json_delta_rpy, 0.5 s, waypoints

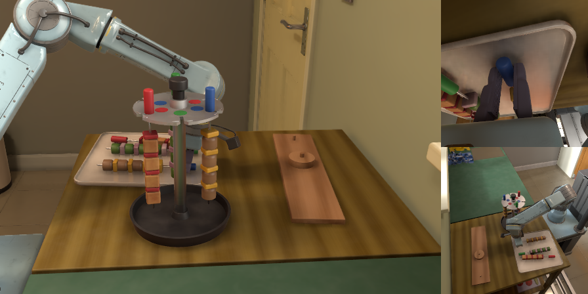R 511 218 23, -18 2 -98, -11 -99 1, 16. Base. Camera 471 -729 510, 11 90 -42, 99 -11 2

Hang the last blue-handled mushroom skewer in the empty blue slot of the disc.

{"arm": {"position": {"x": -0.6, "y": 1.1, "z": -0.2}, "rotation": {"roll": 0.0, "pitch": -0.1, "yaw": 0.0}, "grip": 0.00}, "base": {"forward": 0.0, "left": 0.1, "turn_left": 0.0}}
